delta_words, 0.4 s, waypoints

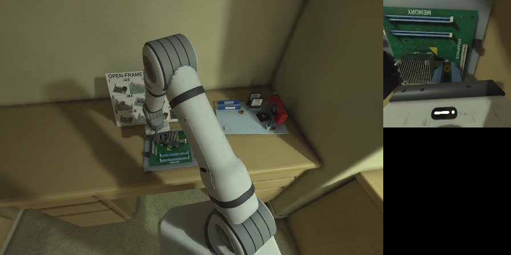R -160 724 510, 0 100 0, -97 0 -25, 18. Camera 778, 0 77 64, 100 0 0

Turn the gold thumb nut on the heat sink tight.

R up 1 near 1 cw 34 close 4
